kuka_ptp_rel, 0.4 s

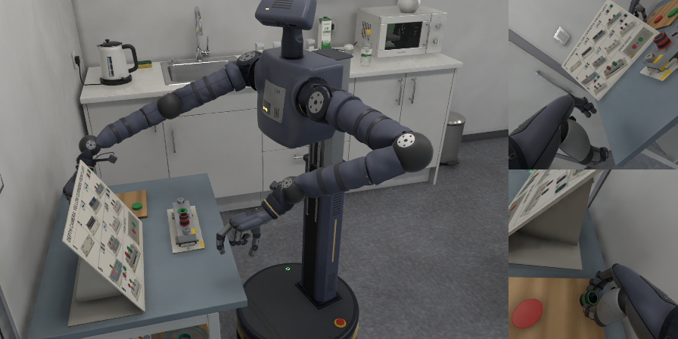R joints 68 19 -70 26 -82 48 132, 737 -231 37, 0 0 -100, 77 64 0, 22, tips 15 28 124, 24 64 125, 6 65 125, -10 40 60, -21 40 54. L joints 21 91 -56 133 1 -34 69, 439 329 122, 34 10 -94, -89 36 -29, 66, tips 15 -6 125, 24 -87 125, 7 -87 125, -10 -40 66, -21 -39 59. Torso joints 745. Base. Camera 873 1213 897, -43 -77 -48, -87 50 -2

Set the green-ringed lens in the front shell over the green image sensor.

R: PTP_REL {A1 0.65, A2 10.16, A3 -1.67, A4 20.80, A5 -2.59, A6 -0.21, A7 3.66}
R: GRIP(6.5)
R: SET_thumb({thumb_x 0.0, thumb_y 2.1, thumb_z -1.0})
R: SET_index({index_x -0.9, index_y -1.3, index_z -0.1})
R: SET_middle({middle_x 0.1, middle_y -1.3, middle_z -0.3})
R: SET_ring({ring_x 0.1, ring_y 1.0, ring_z -2.6})
R: SET_little({little_x -0.6, little_y 1.0, little_z -2.7})
L: PTP_REL {A1 -0.01, A2 0.05, A3 -0.01, A4 0.12, A5 -0.09, A6 -0.08, A7 0.08}
L: GRIP(65.8)
